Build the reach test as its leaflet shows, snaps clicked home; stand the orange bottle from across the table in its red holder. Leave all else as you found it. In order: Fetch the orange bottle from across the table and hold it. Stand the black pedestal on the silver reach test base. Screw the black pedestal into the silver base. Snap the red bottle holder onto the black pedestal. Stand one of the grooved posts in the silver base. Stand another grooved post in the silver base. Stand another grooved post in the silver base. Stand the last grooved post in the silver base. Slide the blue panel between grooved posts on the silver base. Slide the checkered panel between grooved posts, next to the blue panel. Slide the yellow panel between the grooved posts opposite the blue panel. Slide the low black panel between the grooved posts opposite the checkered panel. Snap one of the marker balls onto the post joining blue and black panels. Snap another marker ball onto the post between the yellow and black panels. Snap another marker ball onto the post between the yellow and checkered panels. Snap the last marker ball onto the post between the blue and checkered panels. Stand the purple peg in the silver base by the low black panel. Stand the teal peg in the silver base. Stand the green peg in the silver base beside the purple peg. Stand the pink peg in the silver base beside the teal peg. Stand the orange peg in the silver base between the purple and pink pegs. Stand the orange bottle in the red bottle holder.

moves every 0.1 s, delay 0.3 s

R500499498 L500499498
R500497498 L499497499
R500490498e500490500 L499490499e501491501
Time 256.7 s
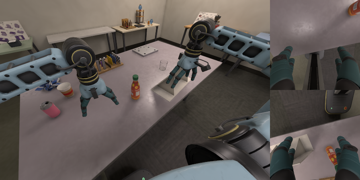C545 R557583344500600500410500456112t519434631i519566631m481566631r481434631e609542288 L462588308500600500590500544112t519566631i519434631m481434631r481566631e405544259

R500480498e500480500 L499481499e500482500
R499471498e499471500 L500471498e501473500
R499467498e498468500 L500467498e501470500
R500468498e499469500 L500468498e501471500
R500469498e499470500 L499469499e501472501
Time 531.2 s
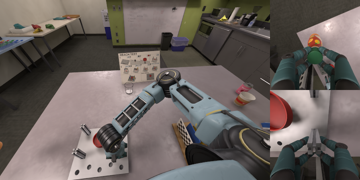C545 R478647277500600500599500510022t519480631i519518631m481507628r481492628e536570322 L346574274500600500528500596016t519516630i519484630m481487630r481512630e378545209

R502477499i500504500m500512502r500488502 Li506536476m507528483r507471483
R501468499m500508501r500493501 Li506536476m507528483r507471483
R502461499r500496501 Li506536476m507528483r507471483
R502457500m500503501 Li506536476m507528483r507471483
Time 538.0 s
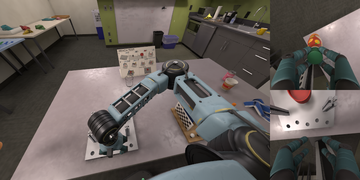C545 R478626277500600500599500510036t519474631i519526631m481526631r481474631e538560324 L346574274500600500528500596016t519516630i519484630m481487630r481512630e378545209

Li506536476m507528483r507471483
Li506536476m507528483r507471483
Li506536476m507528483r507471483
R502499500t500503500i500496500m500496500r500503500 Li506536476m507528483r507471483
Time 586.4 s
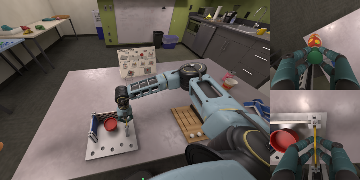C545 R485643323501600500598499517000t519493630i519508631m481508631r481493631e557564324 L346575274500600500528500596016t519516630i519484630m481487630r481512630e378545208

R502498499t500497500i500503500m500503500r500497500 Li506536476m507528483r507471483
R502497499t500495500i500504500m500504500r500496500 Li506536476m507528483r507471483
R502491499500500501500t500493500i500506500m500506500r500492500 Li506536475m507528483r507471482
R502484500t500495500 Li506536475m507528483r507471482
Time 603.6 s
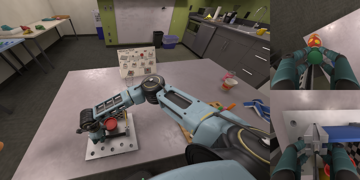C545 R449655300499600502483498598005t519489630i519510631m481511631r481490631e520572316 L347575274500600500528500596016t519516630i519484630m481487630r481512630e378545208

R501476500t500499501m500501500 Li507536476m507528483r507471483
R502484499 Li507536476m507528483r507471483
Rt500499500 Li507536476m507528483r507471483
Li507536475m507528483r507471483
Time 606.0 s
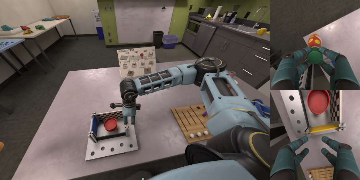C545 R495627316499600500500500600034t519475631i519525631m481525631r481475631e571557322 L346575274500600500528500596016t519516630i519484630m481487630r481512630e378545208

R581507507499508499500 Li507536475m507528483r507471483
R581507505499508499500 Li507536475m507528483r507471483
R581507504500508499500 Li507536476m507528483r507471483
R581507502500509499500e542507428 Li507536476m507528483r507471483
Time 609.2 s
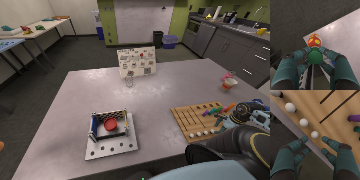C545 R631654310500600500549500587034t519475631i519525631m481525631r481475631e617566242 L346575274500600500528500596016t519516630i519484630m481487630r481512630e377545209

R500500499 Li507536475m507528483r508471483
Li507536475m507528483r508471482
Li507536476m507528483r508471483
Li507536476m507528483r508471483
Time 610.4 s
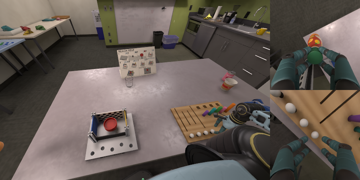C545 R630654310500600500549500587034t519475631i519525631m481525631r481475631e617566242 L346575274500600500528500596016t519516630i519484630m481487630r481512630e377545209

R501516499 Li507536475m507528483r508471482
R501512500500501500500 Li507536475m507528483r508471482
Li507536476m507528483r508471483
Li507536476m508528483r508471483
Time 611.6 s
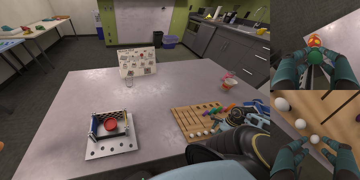C545 R630662310500600500550500587034t519475631i519525631m481525631r481475631e618568245 L346575274500600500528500596016t519516630i519484630m481487630r481512630e377545209

Rt500505500i500496500m500496500r500506500 Li507536476m508528483r508471483
Rt499500500i500496500m500496500r500506500 Li507536476m508528483r508471483
R501500499t500499500i500501500m500496501r500506500 Li507536476m508528483r508471483
Ri500501500m500496501r500505500 Li507536475m508528483r508471483
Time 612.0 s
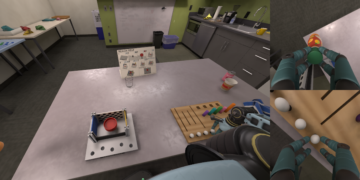C545 R630662310500600500550500587024t519481631i519521631m481521631r481482631e618568245 L346575274500600500528500596016t519516630i519484630m481487630r481512630e377545209

Rm500495500 Li507536475m508528483r508471483
Rm500494500 Li507536476m508528483r508471483
Rt500503499i500497499m500497499r500503499 Li507536476m508528483r508471483
Rt500507498i500490497m500493497r500509496 Li507536476m508528483r508471483
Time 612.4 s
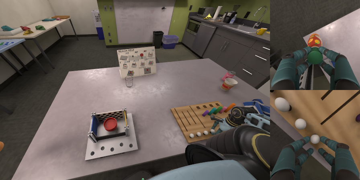C545 R631662310500600500549500587024t519481631i519521631m481516631r481489631e618568245 L346575274500600500528500596016t519516630i519484630m481487630r481512630e377545209

Rt500511496i500484495m500488494r500514493 Li507536475m508528483r508471482
Rt500511496i500483494m500487494r500514493 Li507536475m508528483r508471482
R500496499i500483494e499502496 Li507536476m508528483r508471483
R500488499 Li507536476m508528483r508471483
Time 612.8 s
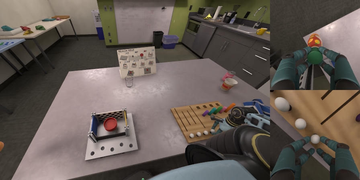C545 R631662310500600500550500587022t519482631i519520631m481511630r481493630e618568245 L346575274500600500528500596016t519516630i519484630m481487630r481512630e377545209

R497477500 Li507536476m508528483r508471483
R490467502 Li507536475m508528483r508471483
R478460506500499500500e499489489 Li507536475m508528483r508471483
R463458510 Li507536476m508528483r508471483
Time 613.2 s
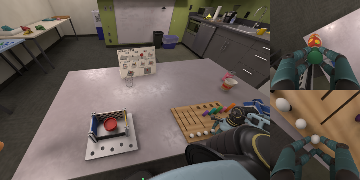C545 R630661310500600500550500587020t519483630i519519631m481508629r481497629e618568244 L346575274500600500528500596016t519516630i519484630m481487630r481512630e377545209

R450461513500498500500 Li507536476m508528483r508471483
R440467514 Li507536476m508528483r508471483
R433473515e503496513 Li507536475m508528483r508471482
R429478514500498501500e504499518 Li507536475m508528483r508471482
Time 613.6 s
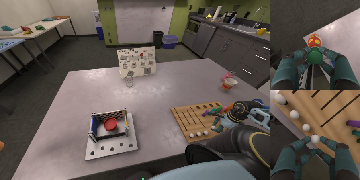C545 R623648312500600500549500587020t519483630i519519631m481508629r481497629e617564241 L346575274500600500528500596016t519516630i519484630m481487630r481512630e377545209

R427482513500498501500e504503525 Li507536476m508528483r508471483
R427485511500498501500e504503531 Li507536476m508528483r508471483
R426486510500498501500e503503539 Li507536476m508528483r508471483
R426487509500498501500e502502545 Li507536476m508528483r508471483
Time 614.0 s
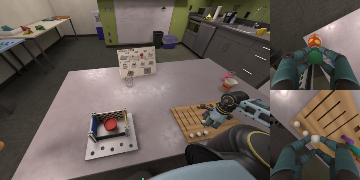C545 R606641316501600500548499588020t519483630i519519631m481508629r481497629e618563244 L346575274500600500528500596016t519516630i519484630m481487630r481512630e377545209

R425488507500498501500e500501551 Li507536475m508528483r508471483
R425488505500498501500e496501557 Li507536475m508528483r508471483
R425489503500498501500 Li507536476m508528483r508471483
R425488502500498501500 Li507536476m508528483r508471483
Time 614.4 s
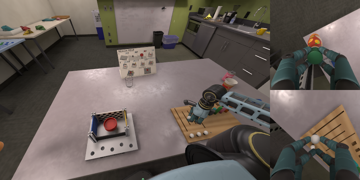C545 R583636319501600500546500589020t519483630i519519631m481508629r481497629e619563254 L346575274500600500528500596016t519516630i519484630m481487630r481512630e377545209

R425488500500497501500 Li507536476m508528483r508471483
R425488499 Li507536475m508528483r508471482
R425488496500498501500 Li507536475m508528483r508471483
R424489494500498501500 Li507536476m508528483r508471483
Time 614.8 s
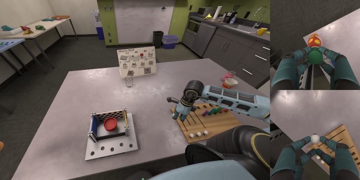C545 R560633321501600500544500590020t519483630i519519631m481508629r481497629e617563273 L346575274500600500528500596016t519516630i519484630m481487630r481512630e377545209

R424488493500498501500e446487568 Li507536476m508528483r508471483
R425488491500498501500e439485563 Li507536476m508528483r508471483
R425488490500498502500e434483556 Li507536475m508528483r508471483
R426488488500498502500e430486548 Li507536475m508528483r508471482
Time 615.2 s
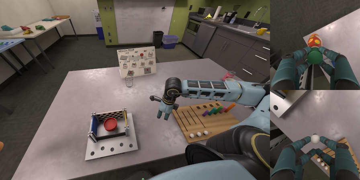C545 R534629320501600500542499591020t519483630i519519631m481508629r481497629e603559301 L346575274500600500528500596016t519516630i519484630m481487630r481512630e377545208

R426488486500498502500e426488541 Li507536476m508528483r508471483
R426488484500498501500e425491533 Li507536476m508528483r508471483e500502503
R426488483500498501500e423491526 Li507536476m508528483r508471483
R426488481500498502500 Li507536476m508528483r508471483
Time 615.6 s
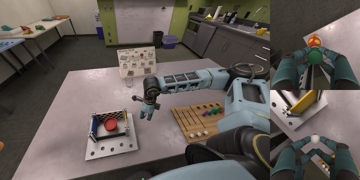C545 R514626318501600500540499592020t519483630i519519631m481508629r481497629e589556314 L346575274500600500528500596016t519516630i519484630m481487630r481512630e377545208

R427488480500498502500 Li507536475m508528483r508471483
R427488478500498502500 Li507536475m508528483r508471483
R428490476500498502500 Li507536476m508528483r508471483
R428491475500498502500 Li507536476m508528483r508471483
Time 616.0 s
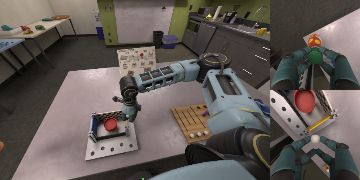C545 R491622313502600500538499592020t519483630i519519631m481508629r481497629e565552323 L346575274500600500528500596016t519516630i519484630m481487630r481512630e378545208

R429494473500498501500 Li507536476m508528483r508471483
R431498472500498501500 Li507536475m508528483r508471482
R437504473500498501500 Li507536475m508528483r508471482
R449513477500498502500 Li507536476m508528483r508471483
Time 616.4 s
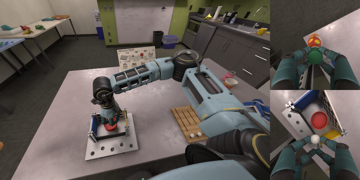C545 R466619306501600500536500593020t519483630i519519631m481508629r481497629e537551323 L346574274500600500528500596016t519516630i519484630m481487630r481512630e378545208

R463520483 Li507536476m508528483r508471483
R479522490 Li507536476m508528483r508471483
R490519495 Li507536476m508528483r508471483
R497513499 Li507536476m508528483r508471483
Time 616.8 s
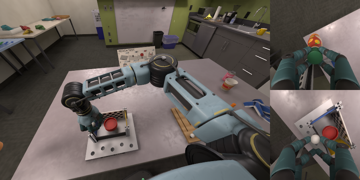C545 R449620299502600499534500594020t519483630i519519631m481508629r481497629e522553318 L347574274500600500528500596016t519516630i519484630m481487630r481512630e378545209

R500508499 Li507536475m508528483r508471483
Li507536475m508528483r508471483
Li507536476m508528483r508471483
Li507536476m508528483r508471483
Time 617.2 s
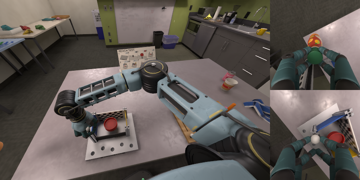C545 R443626297501600499533500594020t519483630i519519631m481508629r481497629e517557315 L347574274500600500528500596016t519516630i519484630m481487630r481512630e378545209

Li507536476m508528483r508471483
Li507536475m508528483r508471482
Li507536475m508528483r508471482
Li507536476m508528483r508471483
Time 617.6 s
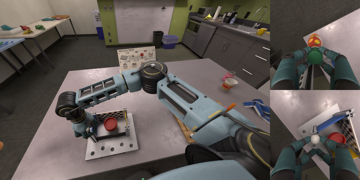C545 R443627297500600500533500594020t519483630i519519631m481508629r481497629e517557315 L347574274500600500528500596016t519516630i519484630m481487630r481512630e378545209

Li507536476m508528483r508471483
R502499500 Li507536476m508528483r508471483
Li507536475m508528483r508471483
Li507536475m508528483r508471483
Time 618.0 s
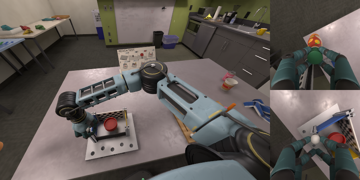C545 R443627297500600500534500594020t519483630i519519631m481508629r481497629e517557315 L347574274500600500528500596016t519516630i519484630m481487630r481512630e378545209

Li507536476m508528483r508471483
Li507536476m508528483r508471483
Li507536476m508528483r508471483
Li507536476m508528483r508471483
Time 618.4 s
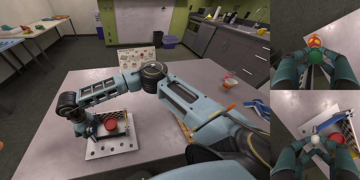C545 R443627297500600500533500594020t519483630i519519631m481508629r481497629e517557315 L347574274500600500528500596016t519516630i519484630m481487630r481512630e378545209

R502499499501500500500 Li507536475m508528483r508471482
R502499498503500499500 Li507536475m508528483r508471482
R502499497507500498500 Li507536476m508528483r508471483
R502501496 Li507536476m508528483r508471483
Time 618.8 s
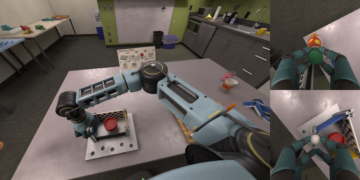C545 R443627297500600500534500594020t519483630i519519631m481508629r481497629e517557315 L347574274500600500528500596016t519516630i519484630m481487630r481512630e378545209

R501502497505500499500 Li507536476m508528483r508471483
R501504498 Li507536475m508528483r508471483
R502505499 Li507536475m508528483r508471483
R502506499 Li507536476m508528483r508471483
